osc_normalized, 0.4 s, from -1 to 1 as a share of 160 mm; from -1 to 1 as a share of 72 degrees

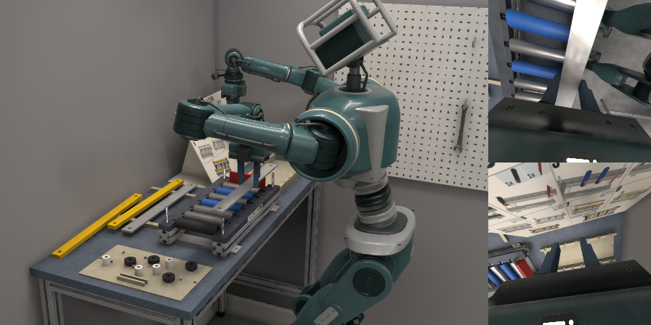R 540 -342 1019, 0 -1 -100, -2 -100 1, 38. L 302 67 945, 0 0 -100, -100 0 0, 35. Base. Camera -318 1537 1586, 37 -86 -34, -92 -40 1

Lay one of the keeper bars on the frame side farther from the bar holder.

[0.000, 0.000, 0.000, 0.000, 0.000, 0.000, 0.31, -0.040, 0.001, -0.043, 0.000, 0.000, 0.000, 1.00, 0.000, 0.000, 0.000]
